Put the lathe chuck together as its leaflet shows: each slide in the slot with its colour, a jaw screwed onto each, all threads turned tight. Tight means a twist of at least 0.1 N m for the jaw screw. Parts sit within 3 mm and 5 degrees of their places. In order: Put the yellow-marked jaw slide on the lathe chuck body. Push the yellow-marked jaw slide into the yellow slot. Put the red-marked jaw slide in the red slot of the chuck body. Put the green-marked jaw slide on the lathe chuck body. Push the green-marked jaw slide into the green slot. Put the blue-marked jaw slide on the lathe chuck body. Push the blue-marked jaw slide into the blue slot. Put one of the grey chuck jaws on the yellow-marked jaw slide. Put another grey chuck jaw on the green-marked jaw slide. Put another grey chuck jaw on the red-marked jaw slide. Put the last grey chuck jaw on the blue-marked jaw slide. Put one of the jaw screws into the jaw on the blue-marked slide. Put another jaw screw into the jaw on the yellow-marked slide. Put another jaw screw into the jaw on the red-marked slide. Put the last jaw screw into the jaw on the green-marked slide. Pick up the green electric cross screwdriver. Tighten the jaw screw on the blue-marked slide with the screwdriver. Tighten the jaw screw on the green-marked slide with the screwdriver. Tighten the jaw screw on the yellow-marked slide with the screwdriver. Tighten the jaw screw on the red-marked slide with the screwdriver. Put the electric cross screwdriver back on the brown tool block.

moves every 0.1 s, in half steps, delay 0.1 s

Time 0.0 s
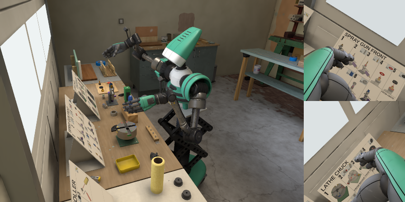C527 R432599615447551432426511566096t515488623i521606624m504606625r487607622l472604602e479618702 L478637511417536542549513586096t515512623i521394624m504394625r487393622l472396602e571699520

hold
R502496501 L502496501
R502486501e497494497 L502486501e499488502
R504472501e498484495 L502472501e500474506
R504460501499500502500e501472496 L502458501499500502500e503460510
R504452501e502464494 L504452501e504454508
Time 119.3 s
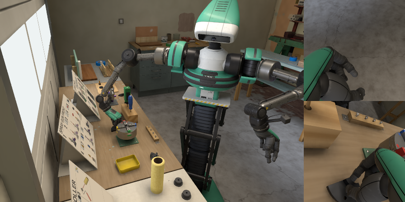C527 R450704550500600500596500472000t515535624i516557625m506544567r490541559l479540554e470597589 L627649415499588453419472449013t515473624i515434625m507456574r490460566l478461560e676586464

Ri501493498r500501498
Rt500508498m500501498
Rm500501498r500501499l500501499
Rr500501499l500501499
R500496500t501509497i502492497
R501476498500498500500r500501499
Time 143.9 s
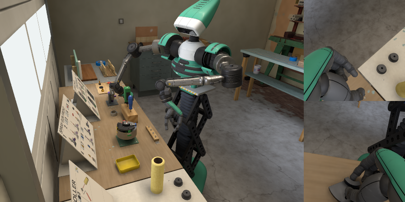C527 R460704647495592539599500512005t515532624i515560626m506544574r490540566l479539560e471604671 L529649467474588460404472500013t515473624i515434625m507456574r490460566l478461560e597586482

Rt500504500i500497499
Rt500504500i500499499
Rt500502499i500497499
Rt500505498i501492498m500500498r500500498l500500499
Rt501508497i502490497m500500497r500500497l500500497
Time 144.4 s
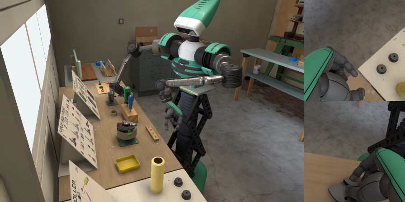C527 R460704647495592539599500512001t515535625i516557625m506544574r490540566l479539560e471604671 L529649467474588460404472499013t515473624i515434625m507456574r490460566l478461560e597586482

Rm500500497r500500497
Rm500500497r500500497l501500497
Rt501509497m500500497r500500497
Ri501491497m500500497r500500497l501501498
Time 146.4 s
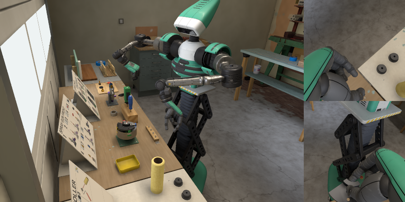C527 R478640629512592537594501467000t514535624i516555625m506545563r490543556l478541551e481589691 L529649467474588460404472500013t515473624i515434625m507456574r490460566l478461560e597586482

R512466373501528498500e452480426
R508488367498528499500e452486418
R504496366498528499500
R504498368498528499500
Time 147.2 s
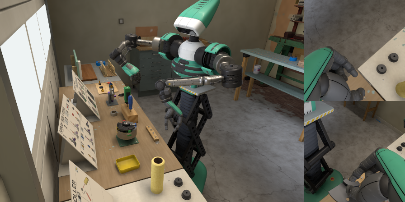C527 R483632577526592530576500435000t514535624i516555625m506545563r490543556l478541551e465584657 L529649467474588460404472500013t515473624i515434625m507456574r490460566l478461560e597586482

R483534373499528502500
R473554383499528502500e501518407
R460576401497528503500e505526424
R450590417497528503500
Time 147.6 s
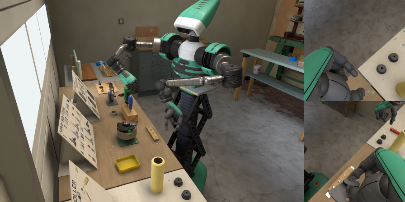C527 R481638551532591525562500422000t514535624i516555625m506545563r490543556l478541551e464586637 L529649467474588460404472499013t515473624i515434625m507456574r490460566l478461560e597586482

R445600434497526503500
R445604445499526504500
R450598455499524504500
R461586465499520504500
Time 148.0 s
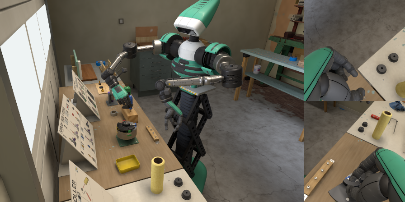C527 R471657536536592518546500411000t515535624i516555625m506545563r490543556l478541551e467595624 L529649467474588460404472500013t515473624i515434625m507456574r490460566l478461560e597586482

R476570479499512504500
R486554491
R494532498
R497512501499502502500
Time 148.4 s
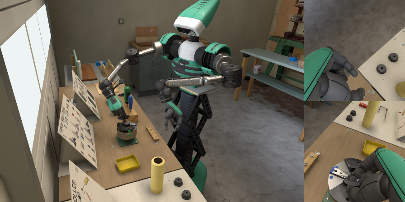C527 R466671530537592515538500407000t515535624i516555625m506545563r490543556l478541551e471603616 L529649467474588460404472499013t515473624i515434625m507456574r490460566l478461560e597586482

Rt505512496i502491496
hold
hold
hold
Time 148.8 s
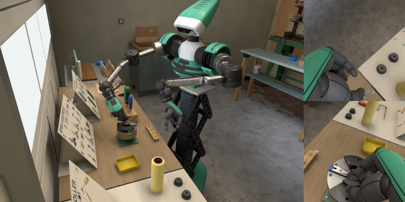C527 R466673530536592514537500407000t516535624i517555625m506545563r490543556l478541551e471604616 L529649467474588460404472500013t515473624i515434625m507456574r490460566l478461560e597586482

hold
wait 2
R501500498502502501500
R501502496504506501500
R505502493506508502500
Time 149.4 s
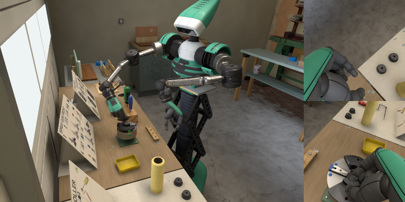C527 R465673530536592514536500407000t516535624i517555625m506545563r490543556l478541551e471604616 L529649467474588460404472499013t515473624i515434625m507456574r490460566l478461560e597586482

R505502493506508502500
R505502493504508501500
R504504495504506501500
R504506495504504501500t502512496i501490497
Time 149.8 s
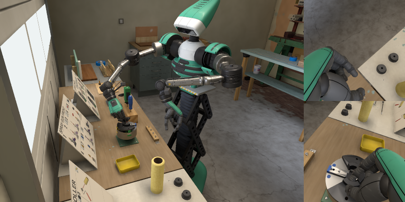C527 R466674528536592516531504405000t516535624i517555625m506545563r490543556l478541551e471603615 L529649467474588460404472499013t515473624i515434625m507456574r490460566l478461560e597586482

R502510494502504501500
R502508494497500501500
R503504497494496500500
R503502497494496498500
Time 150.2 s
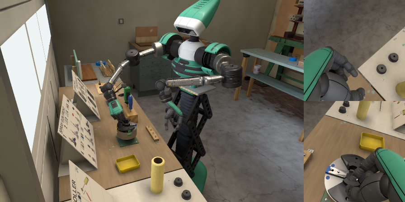C527 R467676527536592516529505404000t516535624i516555625m506545563r490543556l478541551e472604614 L529649467474588460404472499013t515473624i515434625m507456574r490460566l478461560e597586482

R501502496494494498500
R503504497496488499500
R503504499498484499500
R499504502498504499500
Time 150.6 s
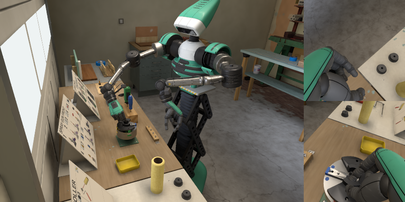C527 R467676526536592514534501406000t516536624i516555625m506545563r490543556l478541551e473606612 L529649467474588460404472500013t515473624i515434625m507456574r490460566l478461560e597586482

R497506503498522499500
R496504505498514499500
R501504503498494499500
R502506501500490500500
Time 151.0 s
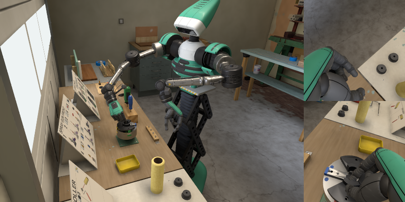C527 R467677527537592511529499404000t516536624i516556626m506545563r490543556l478541551e472606615 L529649467474588460404472500013t515473624i515434625m507456574r490460566l478461560e597586482

R503504499500494500500
hold
hold
Rt501511497i502489496
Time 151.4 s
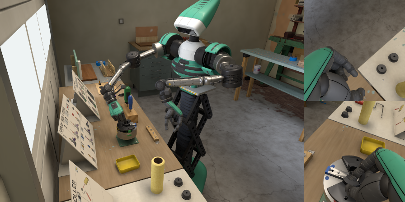C527 R467677526537592512533499406000t517536624i516555625m506545563r490543556l478541551e473607613 L529649467474588460404472499013t515473624i515434625m507456574r490460566l478461560e597586482

R501504503t500508498i501492497
R502502501t500503499i500497499
R500500500t500499500i500501500
R499498502t500499500i500501500
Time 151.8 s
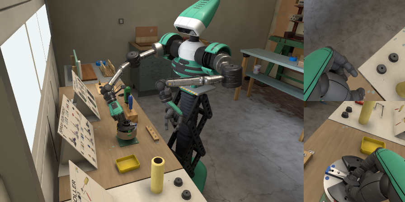C527 R467677526537592512533499406000t516535624i516556626m506545563r490543556l478541551e473607613 L529649467474588460404472499013t515473624i515434625m507456574r490460566l478461560e597586482

R499496502t500498500i500502500
Rt500498500i499502500
R502498501t500497500i499503500
Rt501499500i500502500
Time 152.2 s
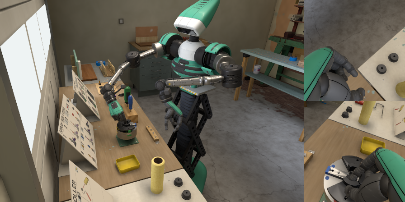C527 R467677527537592512533499406004t516533624i516559626m506545563r490543556l478541551e473607614 L529649467474588460404472499013t515473624i515434625m507456574r490460566l478461560e597586482

Rt500500499i500504500m500499503r500498502l500499501
R500494500t499499500r500499504l500499503
R498474506t498497501i499505500m500499507r500498507l501497504
R496452518t499496501m500500505l501499505
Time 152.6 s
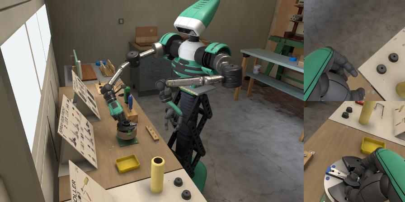C527 R467676527537592512533499406007t516531624i516563626m506544566r490542559l478540553e472607614 L529649467474588460404472499013t515473624i515434625m507456574r490460566l478461560e597586482

R492438546499498502500m500501504r500500503
R488434576m500500502r500500502l500500503
R484432600499496502500m500500502r500500502
R483432615499496502500m500500502l500500502
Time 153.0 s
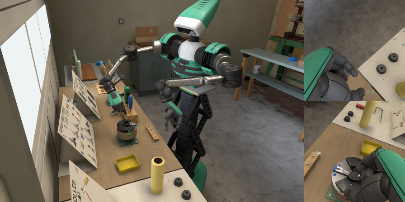C527 R465664538535593512534499406012t515528624i515566626m506544571r490541564l479539558e467599626 L529649467474588461404472499013t515473624i515434625m507456574r490460566l478461560e597586482

R481434621499494502500m500500502r500500502
R481438622501494503500r500499501
R482448625501494503500m500500501
R482456629499496502500m500500501
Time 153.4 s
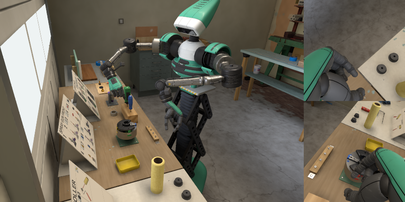C527 R461651562531594512538499407012t515528624i515566626m507544573r490540566l478539559e464591651 L529649467474588460404472500013t515473624i515434625m507456574r490460566l478461560e597586482

R481468633499496502500
R479476634501494503500
R478486636501494503500
R478494636499494502500
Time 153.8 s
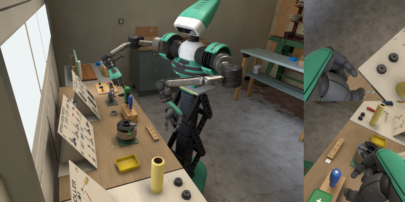C527 R456644590528595512540500409012t515528624i515566626m507544574r490540566l478539559e470588674 L529649467474588460404472500013t515473624i515434625m507456574r490460566l478461560e597586482

R480498637499494502500
R480500637501494503500
R480500637501496503500
R479500639499496502500
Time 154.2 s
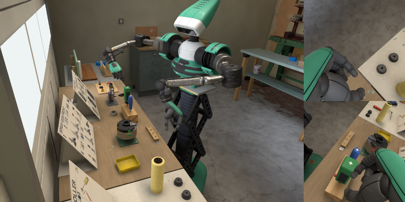C527 R452644617525596512543500410012t515528624i515566626m507544574r490540566l478539559e481589690 L529649467474588460404472500013t515473624i515434625m507456574r490460566l478461560e597586482

R479498639499494502500
R477500638501494503500e543506534
R478500636501494503500e539508528
R480504637501494503500e533508522
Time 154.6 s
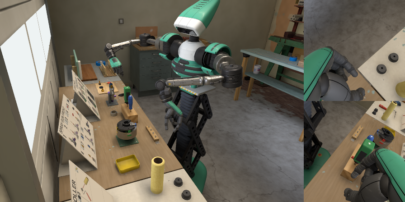C527 R447644645523597511546500411012t515528624i515566626m507544574r490540566l478539559e491589701 L529649467474588460404472500013t515473624i515434625m507456574r490460566l478461560e597586482

R481512635499494504500e524504515
R481532629e514502507
R484566607501496503500e501502498
R489598581501494504500e486504491
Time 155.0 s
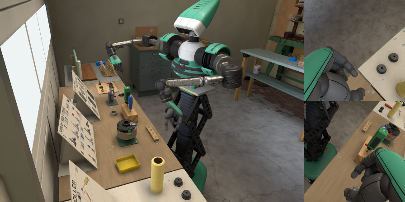C527 R443648672520597510548499412012t515528624i515566626m507544574r490540566l478539559e497591705 L529649467474588460404472500013t515473624i515434625m507456574r490460566l478461560e597586482

R492622548
R496628524
R499620508
R499604504501498503500
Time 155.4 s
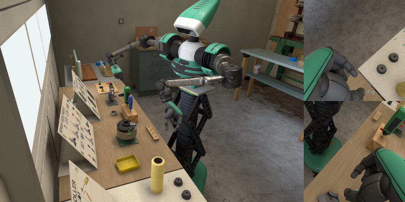C527 R441673680519598510550499414012t515528624i515566626m507544574r490540566l478539559e492592701 L529649467474588460404472500013t515473624i515434625m507456574r490460566l478461560e597586482

R499584502
R499562502501500503500
R501534503
hold
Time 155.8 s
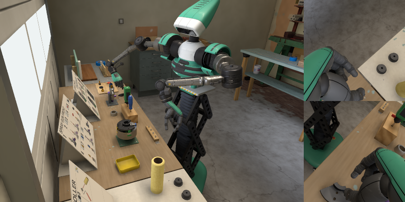C527 R441690681519598511550500414012t515528624i515566626m507544574r490540566l478539559e484596693 L529649467474588460404472500013t515473624i515434625m507456574r490460566l478461560e597586482

R500500500
hold
R501502498
R506518502500498500500
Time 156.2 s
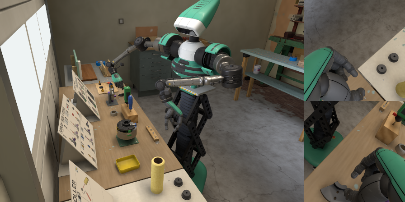C527 R441690681518598511550500414012t515528624i515566626m507544574r490540566l478539559e483596693 L529649467474588460404472500013t515473624i515434625m507456574r490460566l478461560e597586482

R509536503500496500500
R512546502499494502500
R510548501
R506544502
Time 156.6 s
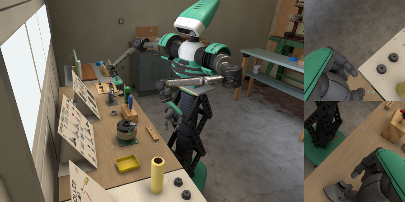C527 R443698681517598511553500415012t515528624i515566626m507544574r490540566l478539559e482598690 L529649467474588460404472500013t515473624i515434625m507456574r490460566l478461560e597586482

R504534501
R502520501
hold
hold
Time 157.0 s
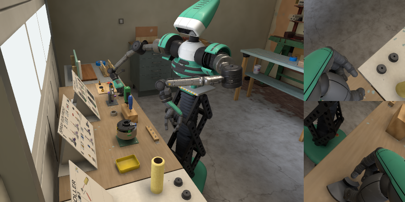C527 R444704681517598511553500415012t515528624i515566626m507544574r490540566l478539559e480603687 L529649467474588460404472500013t515473624i515434625m507456574r490460566l478461560e597586482

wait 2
R500498500500498500500t499503500i500496500
R499498502501498498500t500505500i501494500
Rt500505500i501494500
Rt500505500i501494500
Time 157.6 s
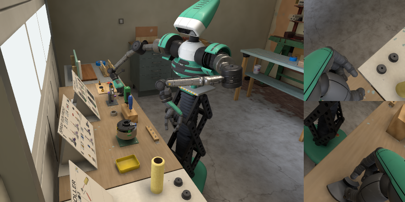C527 R444704681517598511554500416008t515531625i515562626m507544574r490540566l478539559e479603686 L529649467474588460404472500013t515473624i515434625m507456574r490460566l478461560e597586482

Rt500505500i500494500
Rt500505500i500499500
Rt500503500
Rt500504498i501493498
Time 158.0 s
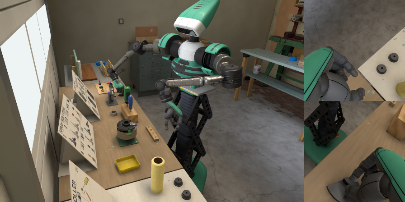C527 R444704681518598512554500416000t515536625i516558626m507544574r490540566l478539559e479603686 L529649467474588460404472500013t515473624i515434625m507456574r490460566l478461560e597586482

Rt501508497i502487496m500500497r500500498l501500498
Rt501511496i503484495r500500497
Rt501512496i502486495m500500497r500500497l501500497
Rt501513496m500500497r500500497
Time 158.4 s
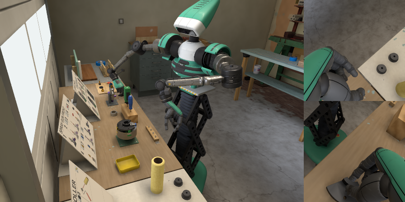C527 R444704681518598511554500416000t515536624i517556626m507544571r490540564l479539557e479603686 L529649467474588460404472500013t515473624i515434625m507456574r490460566l478461560e597586482

Rm500500497r500500497l501500498
Rm500500497r500500497l500500498
R503496499
R508478496500494500500m500500497r500501497l500500498
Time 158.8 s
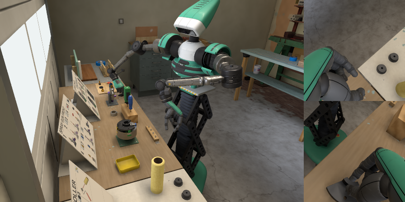C527 R444704681518598511554500416000t515536624i516555626m507544568r490540560l479539554e479603686 L529649467474588460404472500013t515473624i515434625m507456574r490460566l478461560e597586482

R516458491500484500500
R534446480498470499500i502488496m500500497r500501498l500501498
R553444470498456499500
R568442462501444498500t503513495m500501498r499501499l500501499
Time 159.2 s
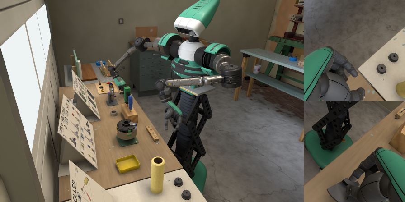C527 R449696679516598514566500425000t514536624i516555626m507544565r490541558l479540552e483597692 L529649467474588460404472500013t515473624i515434625m507456574r490460566l478461560e597586482

R575440456501436498500
R580442454501434498500
R580444454499434497500m500500499r500501499l500501499
R582444454499434497500
